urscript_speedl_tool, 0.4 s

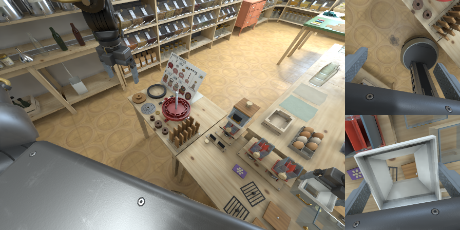R 596 594 71, 0 100 0, 62 0 -78, 104. L -204 323 442, 0 100 0, 95 0 -33, 110. Base. Camera 832, 0 80 60, 100 0 0

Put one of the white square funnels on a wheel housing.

speedl(in_tool([0.138, -0.152, 0.002, 0.00, 0.00, 0.00]), a=5) # right
rq_move(26) # right
speedl(in_tool([0.000, 0.000, 0.000, 0.00, 0.00, 0.00]), a=5) # left
rq_move(0) # left
set_base([0.000, 0.000, 0.000])
